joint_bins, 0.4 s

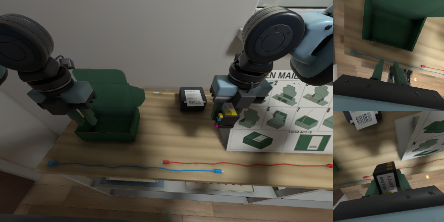R joints 144 40 -96 114 107 -91 73, 454 -156 185, 0 0 -100, 0 -100 0, 42. L joints 144 57 -96 123 106 -93 68, 426 246 176, 1 -1 -100, 3 -100 1, 26. Torso joints 315. Base. Camera 222 3 454, 67 3 -74, 4 -100 0

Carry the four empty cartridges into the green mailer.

128 128 128 128 128 128 128 70 128 128 128 128 128 128 128 60 128 131 153 128
